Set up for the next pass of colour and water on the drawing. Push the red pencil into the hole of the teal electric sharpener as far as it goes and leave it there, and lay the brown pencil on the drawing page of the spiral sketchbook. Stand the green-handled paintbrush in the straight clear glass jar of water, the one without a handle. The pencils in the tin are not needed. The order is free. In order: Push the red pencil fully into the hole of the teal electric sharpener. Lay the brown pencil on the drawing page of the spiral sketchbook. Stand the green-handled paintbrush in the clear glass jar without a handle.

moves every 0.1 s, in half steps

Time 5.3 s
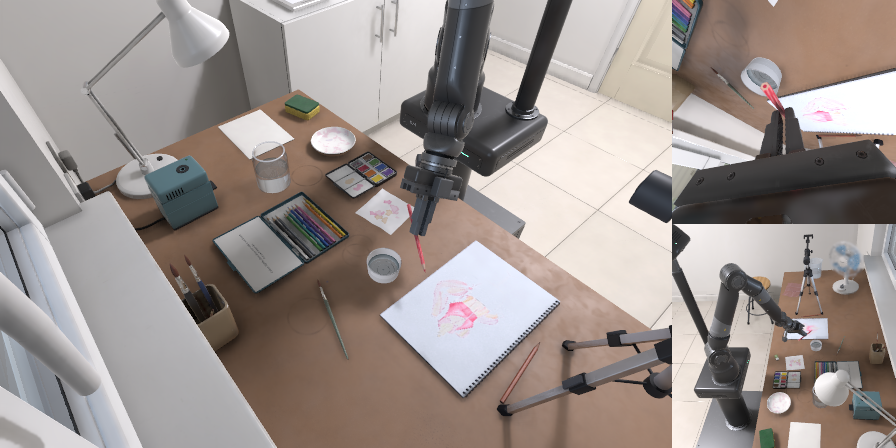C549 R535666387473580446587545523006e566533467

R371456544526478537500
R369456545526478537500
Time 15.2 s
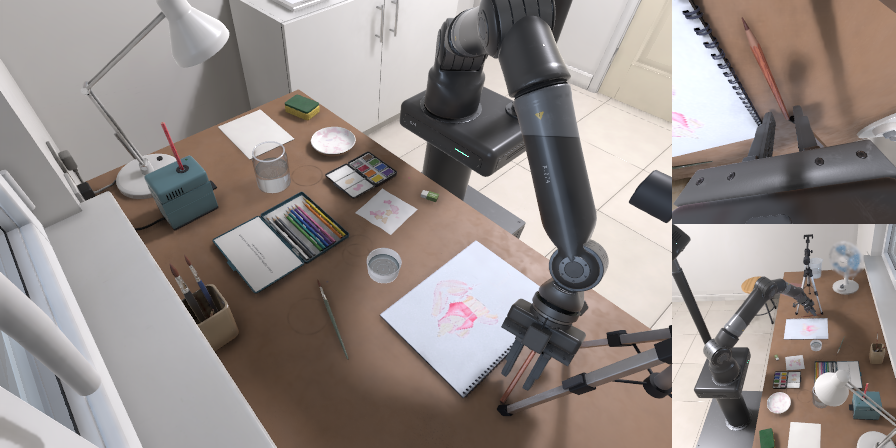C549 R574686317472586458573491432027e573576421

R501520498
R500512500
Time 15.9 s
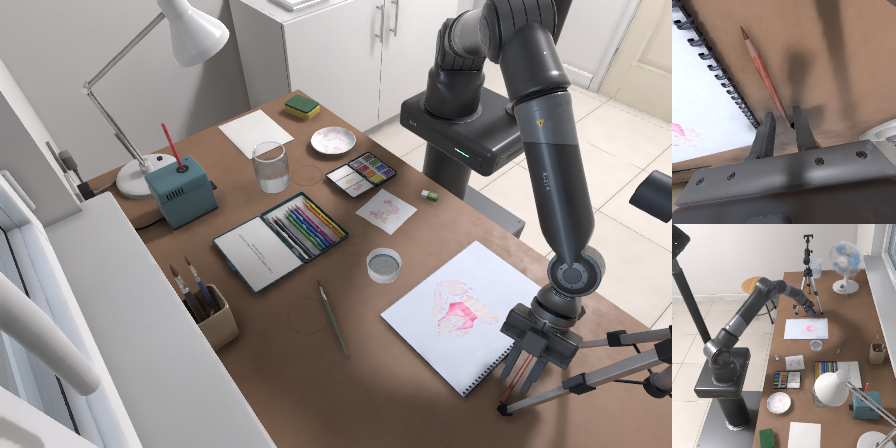C549 R574688317471586458573491432025e573577420

hold
hold
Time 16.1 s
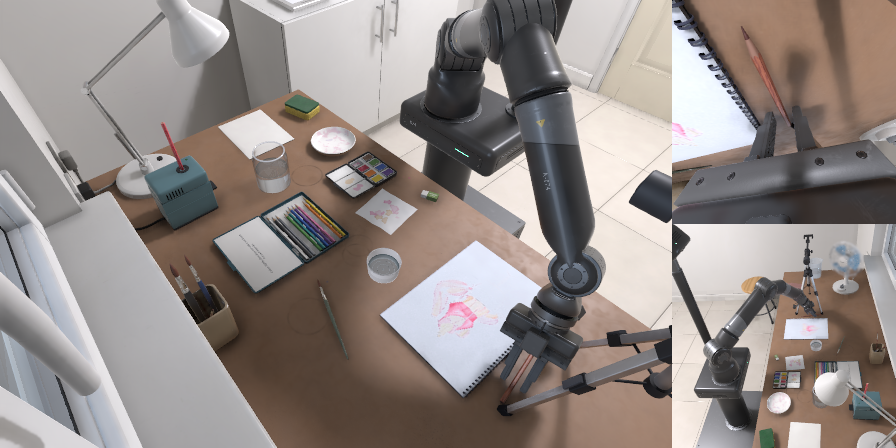C549 R574688317471586458573492432025e573577420

R501502498498500499475
hold
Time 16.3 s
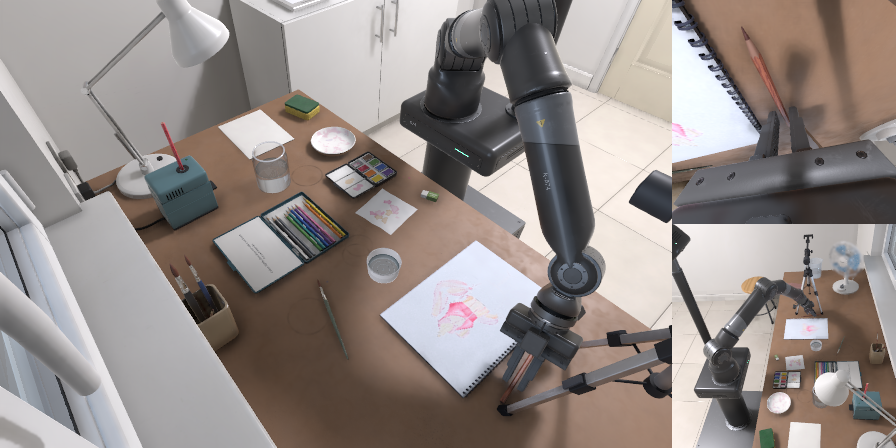C549 R574688317471586458573492432012e573577420

hold
R500500500501500498500
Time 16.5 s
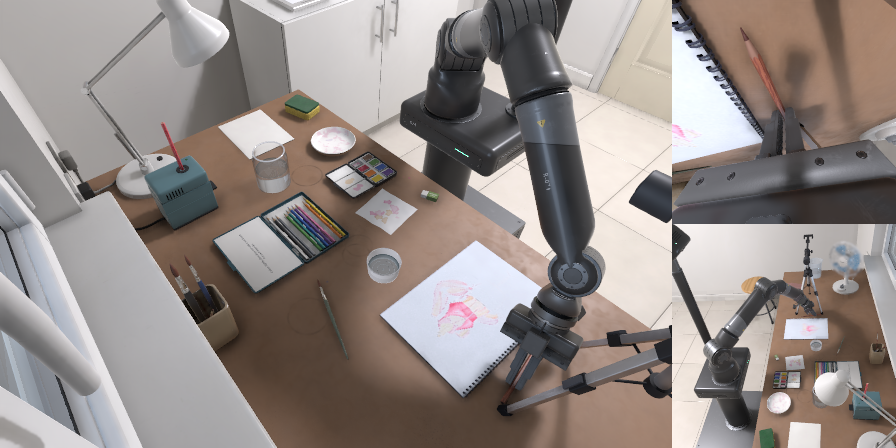C549 R574688317471586458573491432006e574577420

R500494500
R498488504
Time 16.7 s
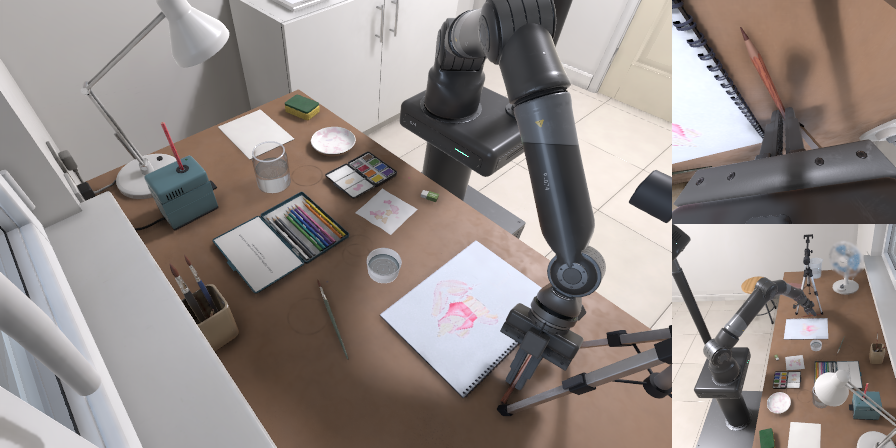C549 R574688317472586458573491432006e573577420

R490480515
R481476531
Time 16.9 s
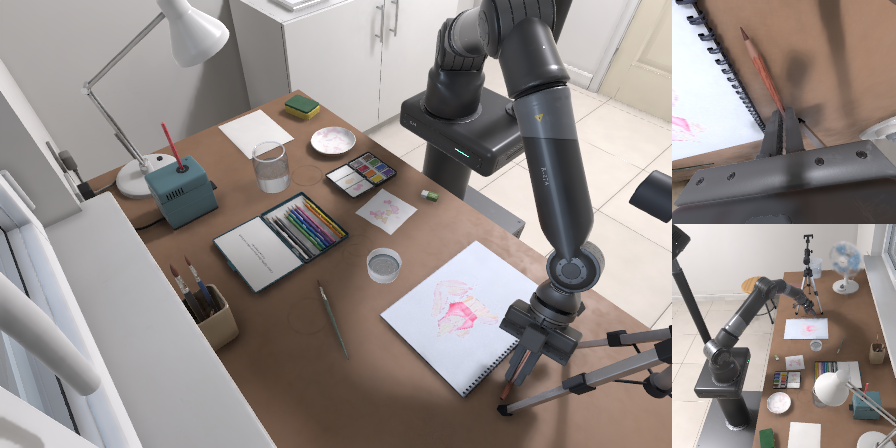C549 R573686319472586458573491432006e573575421

R467472553
R458472568
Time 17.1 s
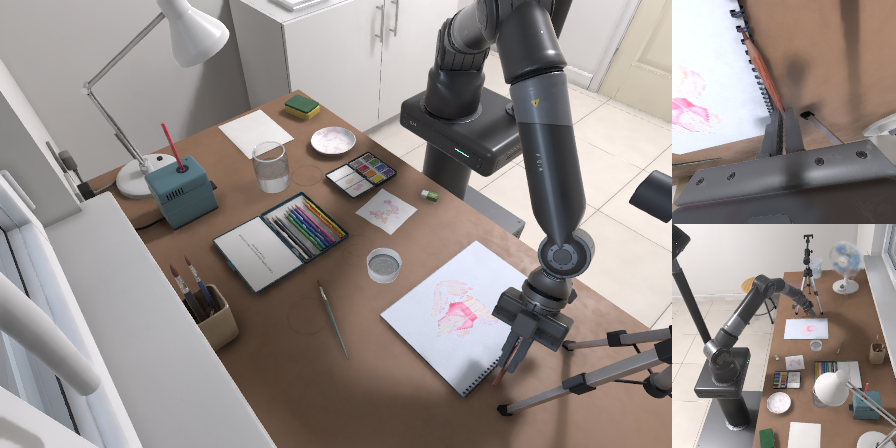C549 R570683324472586458573491432006e572570424

R452480576
R454494573
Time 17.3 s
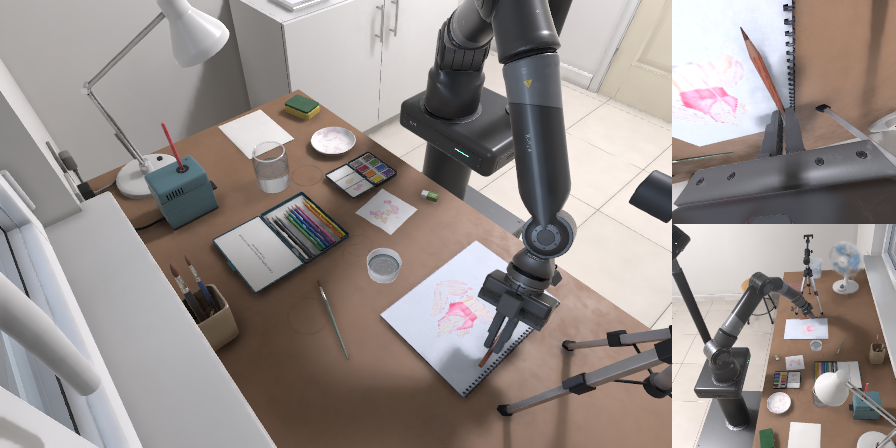C549 R565682332472586458573491432006e570564429

R464510558
R476518540
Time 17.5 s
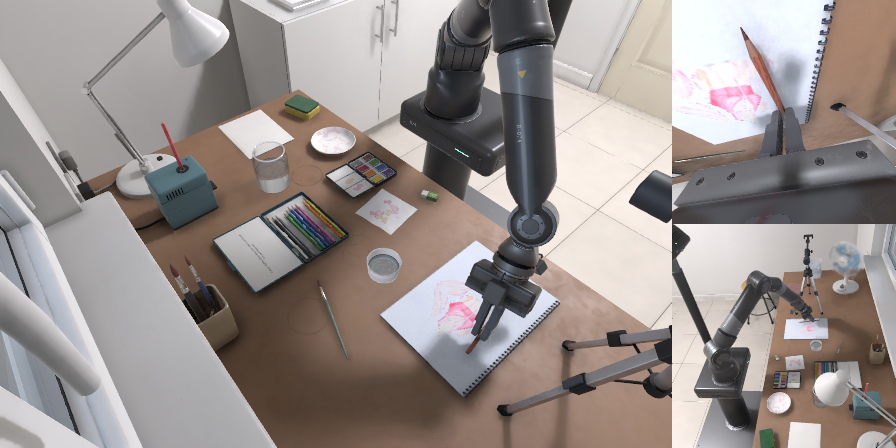C549 R562683337472586458573491432006e570560432

R490522519
R494518506
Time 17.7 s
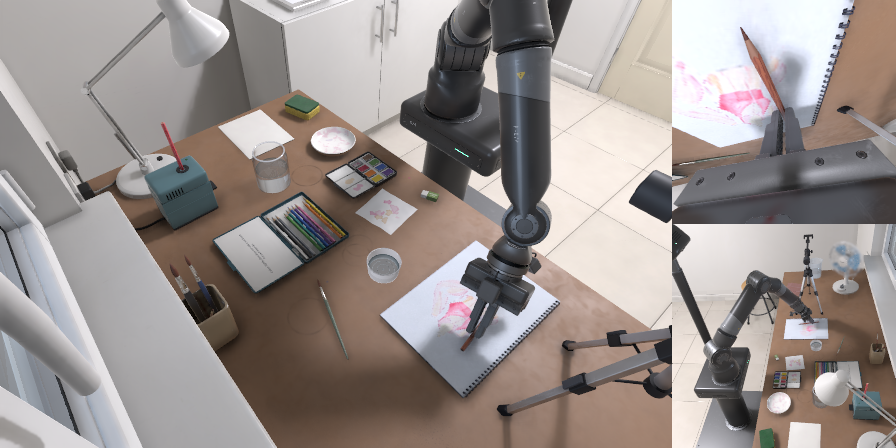C549 R561685339472586458573491432006e570560432

R500514500
R500508500500500500519
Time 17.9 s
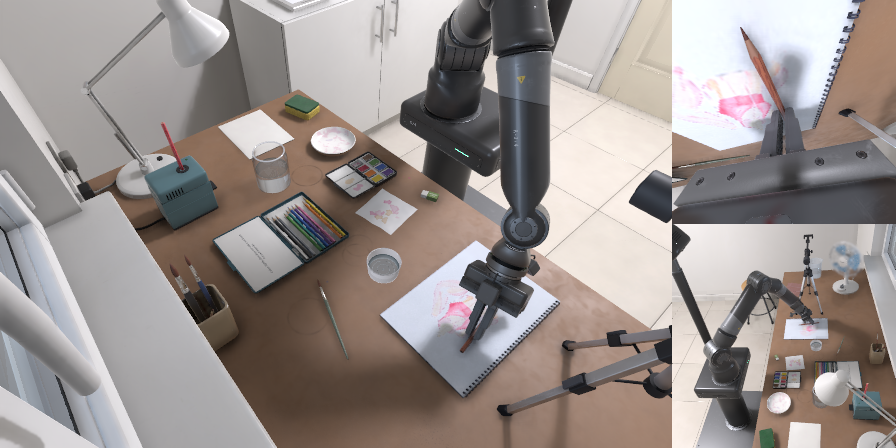C549 R561686339472586458573491432006e571561431

hold
hold
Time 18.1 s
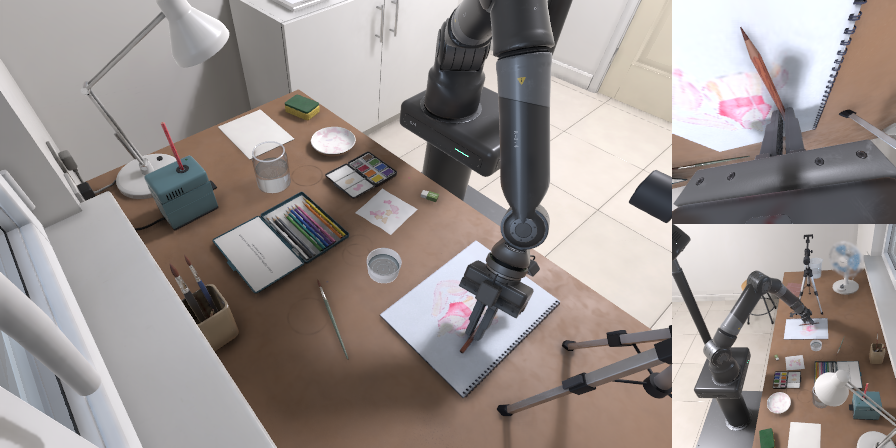C549 R561687339472586458573491432006e571561431

hold
hold
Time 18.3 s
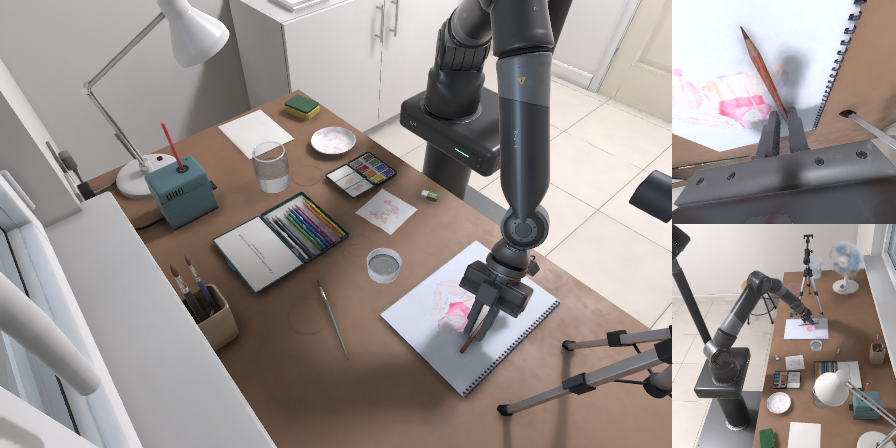C549 R561687339472586458573491432018e571561431

hold
hold
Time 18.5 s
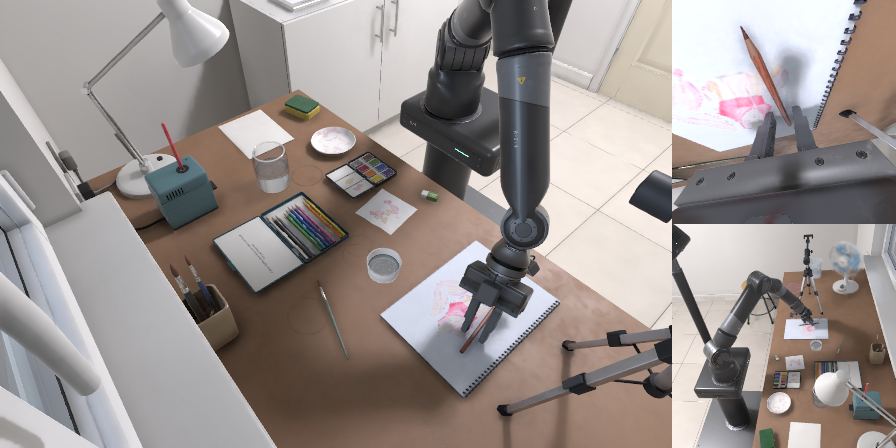C549 R561687339472586458573491432025e571561431

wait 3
R500494500499506497500
R499488502499514493500
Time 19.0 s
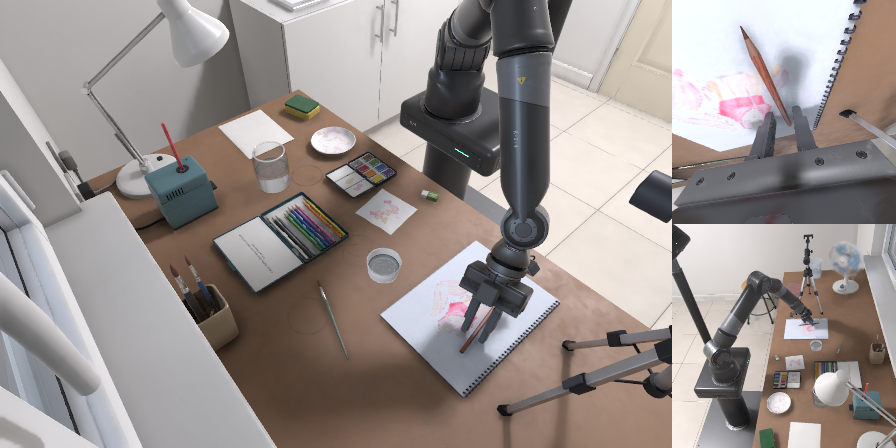C549 R561686339472587459572491431025e571561431

R492480502500528487500
R485472503502538480500
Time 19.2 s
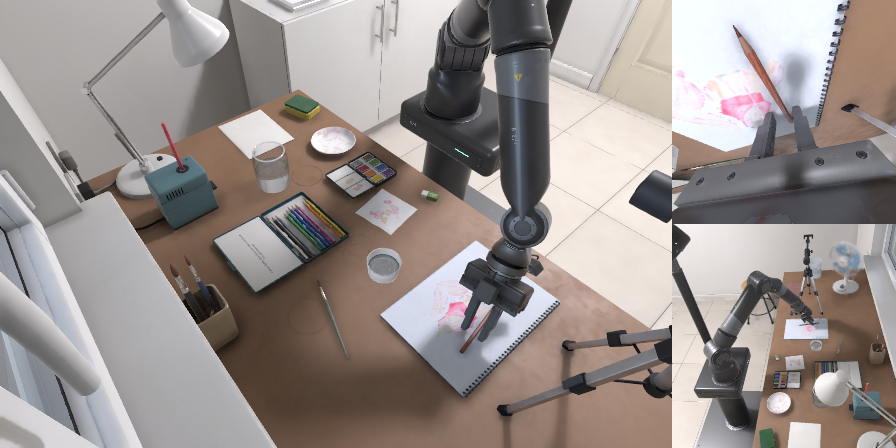C549 R560685339472588461565488425025e569561431

R467464503501552473500
R452460504503562470500
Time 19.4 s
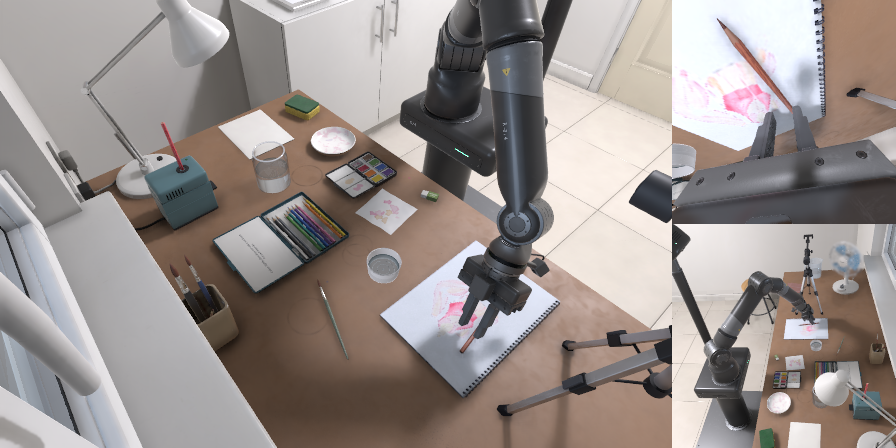C549 R558681340473590466551483416025e565560433

R432462504504570468500
R420468505505572471500
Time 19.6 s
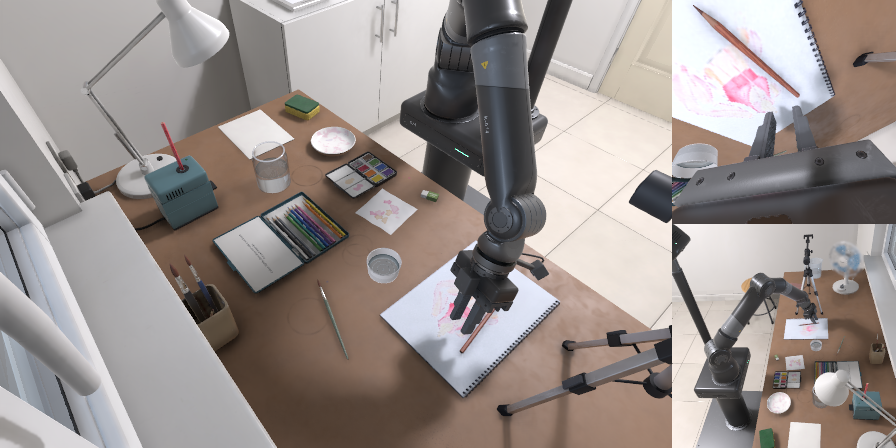C549 R551677340476593472527479406025e559560434

R406474506505572473500
R406480506506572476500
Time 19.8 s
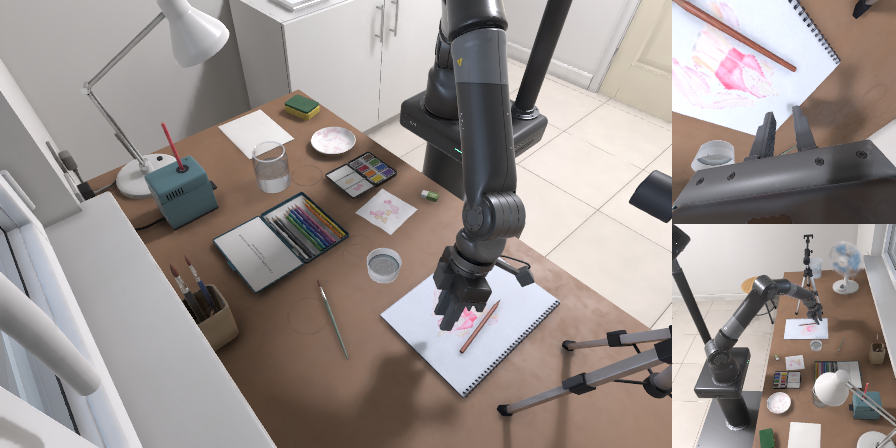C549 R542675341479596480501479402025e553561435

R401486506507574479500
R404494505510576482500
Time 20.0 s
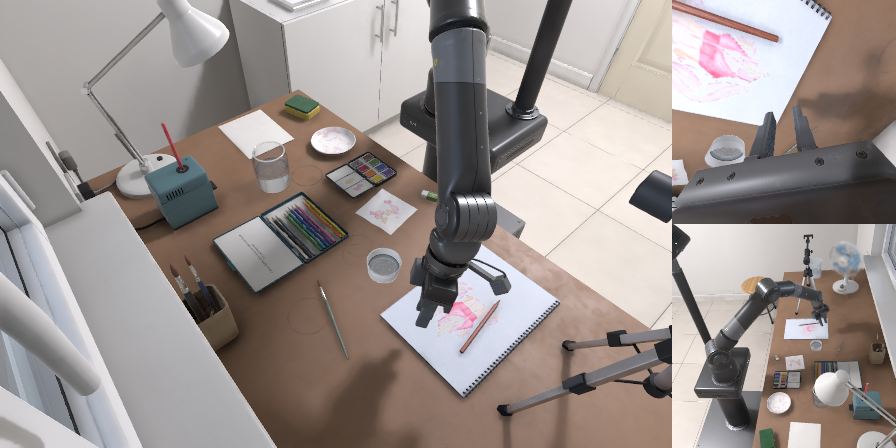C549 R532673342483598487474482405025e548563435

R402500504510576485500
R402506504512576486500
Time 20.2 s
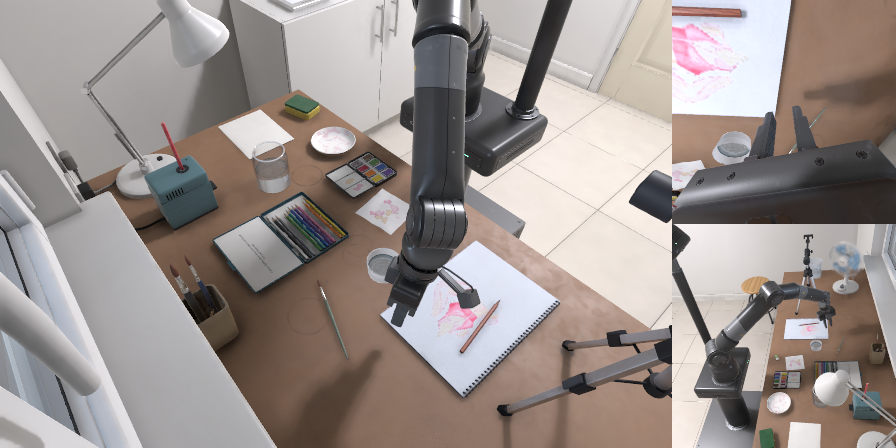C549 R523673343486599494449488415025e544567433

R402512504512574491500
R407516504513572493500
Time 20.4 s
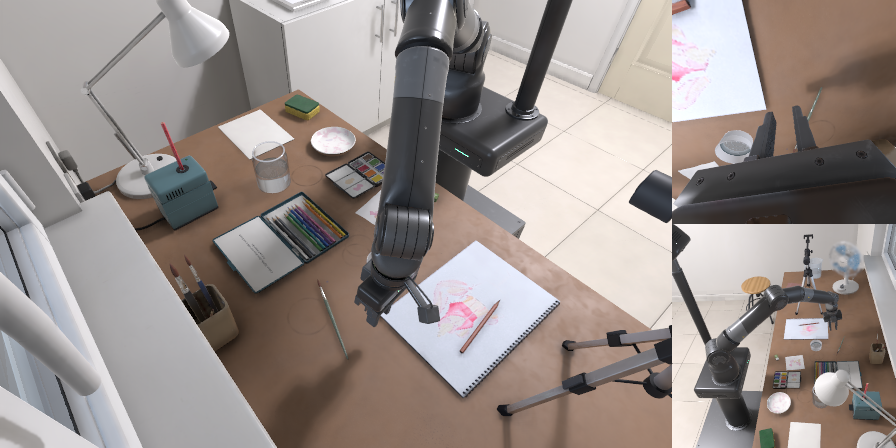C549 R513674343489599502428494431025e540573431

R420518505512564495500
R435518506511552497500
